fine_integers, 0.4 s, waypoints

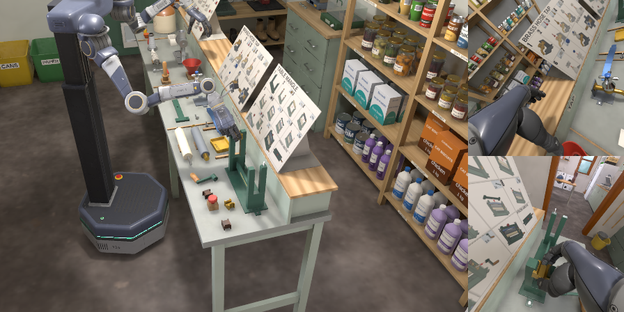R 680 -364 196, 37 12 -92, 31 -95 0, 24, tips 14 27 125, 24 66 125, 7 67 125, -10 43 56, -22 42 51. L 431 437 319, 0 0 -100, -97 26 0, 96, tips 15 12 123, 21 -106 124, 4 -106 125, -13 -107 122, -28 -104 102. Base. Camera 721 -1876 1243, -3 79 -61, 100 5 2
68048,-36387,19585,-29828,-4699,-6064,2426,1426,2743,12450,2356,6637,12524,652,6701,12515,-976,4330,5579,-2194,4188,5099,43104,43735,31907,-19083,24939,-41,9600,1507,1199,12309,2109,-10566,12423,400,-10619,12530,-1253,-10691,12154,-2813,-10437,10222,0,0,0

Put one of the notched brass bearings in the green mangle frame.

67910,-36456,16110,-28200,-4410,-9978,927,1599,4048,12128,2269,5901,12324,635,6176,12362,-984,4352,5559,-2163,4193,5110,43098,43734,31910,-19080,24934,-56,9600,1506,1198,12309,2109,-10565,12424,400,-10619,12530,-1253,-10690,12154,-2813,-10437,10222,-16,21,3
